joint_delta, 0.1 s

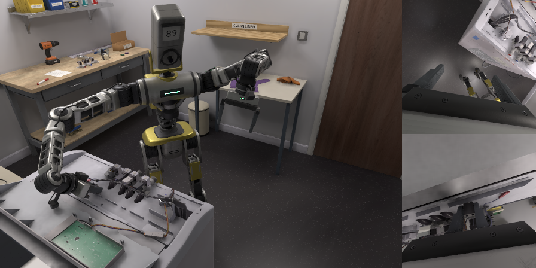R joints 93 61 -112 57 -45 107 -128, 397 -399 24, -44 56 -70, -82 -57 6, 23. L joints 125 32 -107 77 -53 85 -169, 503 127 238, 7 -28 -96, -53 -82 20, 110. Torso joints 466. Base. Camera 1273 -297 726, -80 30 -52, 36 93 -2

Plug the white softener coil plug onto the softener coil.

R496497500497502501497493 L500501500501500500500500 B500500500
